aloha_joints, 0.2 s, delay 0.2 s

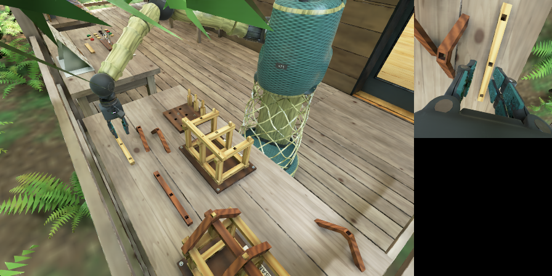R joints 116 41 36 67 -55 -67 -53, 896 -502 86, -1 1 -100, 88 -47 -1, 38. Torso joints 592. Base. Camera 1336 211 743, -62 -37 -69, -50 86 0
[2.016, 0.717, 0.627, 1.170, -0.959, -1.174, -0.927, 0.34, 0.592, 0.000, 0.000, 0.000]

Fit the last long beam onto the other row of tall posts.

[1.930, 0.689, 0.664, 1.094, -0.966, -1.145, -0.993, 0.34, 0.592, 0.000, 0.000, 0.000]
